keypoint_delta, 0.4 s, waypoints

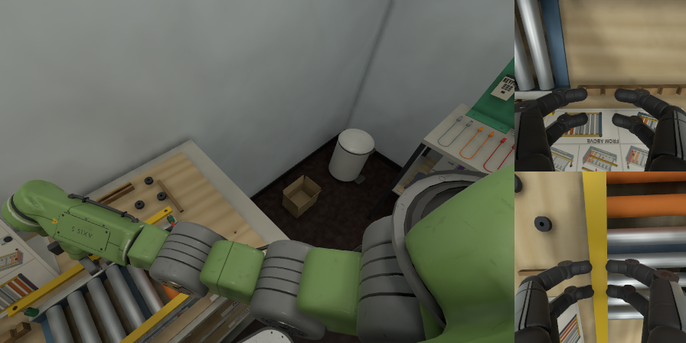R -402 657 235, 0 100 -1, 65 0 -76, 15, tips 19 -16 130, 18 14 130, -18 15 130, -18 -16 130. L -603 617 18, 0 100 0, -78 0 -63, 32, tips 19 24 131, 18 -23 131, -18 -24 131, -18 24 130. Base. Head -26 52. Camera 1647, 0 79 62, 100 0 0

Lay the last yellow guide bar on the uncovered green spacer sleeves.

R499510499511499492492500514t500511493i500482490m500481490r500520488 L500500500497500497504500503t500500500i500500500m500500500r500500500 B500500500 E501500
